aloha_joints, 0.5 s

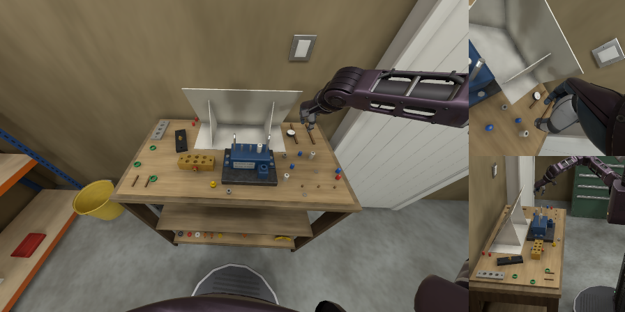R joints 119 45 -121 101 74 -55 43, 576 -188 209, 6 -20 -98, 96 27 0, 18, tips 12 18 105, 13 60 106, 6 36 62, -8 34 56, -18 33 50. Torso joints 659. Base. Head 6 49. Camera 128 6 538, 65 7 -75, 11 -99 0
[2.080, 0.784, -2.109, 1.759, 1.286, -0.958, 0.756, 0.22, 0.012, 0.018, 0.105, 0.013, 0.060, 0.106, 0.006, 0.036, 0.062, -0.008, 0.034, 0.056, -0.018, 0.033, 0.050, 0.659, 0.000, 0.000, 0.000, 0.106, 0.854]

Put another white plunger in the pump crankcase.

[1.841, 0.918, -2.113, 1.538, 1.360, -0.680, 0.577, 0.22, 0.012, 0.018, 0.105, 0.013, 0.060, 0.106, 0.005, 0.036, 0.062, -0.008, 0.034, 0.055, -0.018, 0.033, 0.050, 0.660, 0.000, 0.000, 0.000, 0.106, 0.854]
